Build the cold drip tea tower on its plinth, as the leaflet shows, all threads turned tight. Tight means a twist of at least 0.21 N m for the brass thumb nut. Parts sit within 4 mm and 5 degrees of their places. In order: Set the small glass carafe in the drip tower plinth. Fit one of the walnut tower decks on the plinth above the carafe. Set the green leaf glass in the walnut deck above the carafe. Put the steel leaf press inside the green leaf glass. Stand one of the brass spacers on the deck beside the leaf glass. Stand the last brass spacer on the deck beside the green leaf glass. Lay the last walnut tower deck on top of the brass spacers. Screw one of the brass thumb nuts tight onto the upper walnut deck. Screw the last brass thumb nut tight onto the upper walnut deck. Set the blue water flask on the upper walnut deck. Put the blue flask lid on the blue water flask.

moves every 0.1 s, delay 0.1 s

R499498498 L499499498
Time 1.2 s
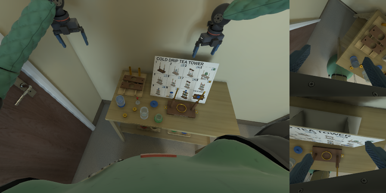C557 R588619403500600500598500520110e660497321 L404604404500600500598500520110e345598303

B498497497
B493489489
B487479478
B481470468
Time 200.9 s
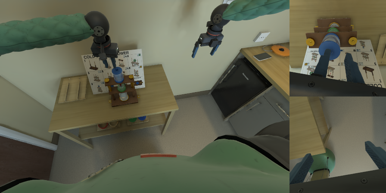C557 R587619403500600500598500520110e659497322 L453612367500600506400499507047e336552308

L463499463499500500540
L463500462499500500540
L465499463
L468499466
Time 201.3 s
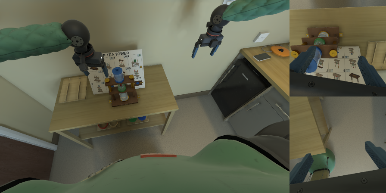C557 R587620403500600500598500520110e660497322 L437613352500600506400499507109e323553289

L474499474
L482500481
L491500490
L497499497
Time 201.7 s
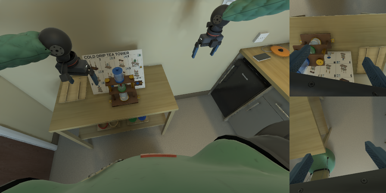C557 R588620404500600500598500520110e660497323 L428613342500600505400499507110e318553278

hold
hold
hold
hold
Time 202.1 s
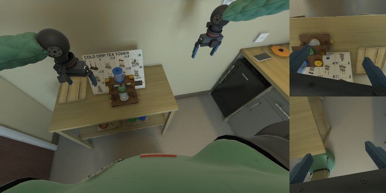C557 R588620403500600500598500520110e660497323 L427613342500600505400499507110e317553277

hold
hold
hold
hold
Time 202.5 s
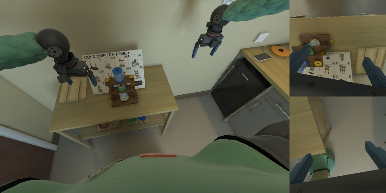C557 R588620403500600500598500520110e660497323 L427613342500600505400499507110e317553278

hold
hold
hold
hold
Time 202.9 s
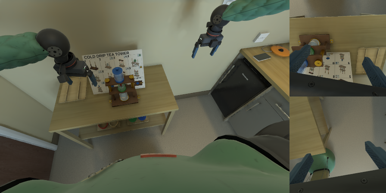C557 R588620403500600500598500520110e660497323 L427613342500600505400499507110e317553278

hold
